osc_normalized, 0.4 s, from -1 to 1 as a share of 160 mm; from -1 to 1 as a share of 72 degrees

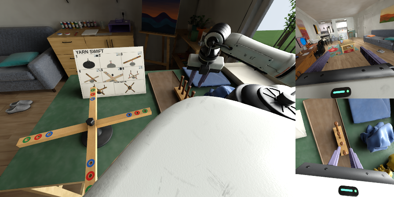R 197 -606 176, 11 -29 -95, -94 -35 0, 36. L 2 657 388, 90 42 -7, 42 -91 0, 128. Base. Head -55 44. Camera 117 -67 538, 41 -59 -69, -82 -57 0

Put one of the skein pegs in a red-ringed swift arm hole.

[-0.023, -0.038, -0.060, -0.005, -0.006, -0.018, 0.44, 0.000, 0.000, 0.000, 0.000, 0.000, 0.000, -1.00, 0.000, 0.000, 0.000, 0.000, 0.000]
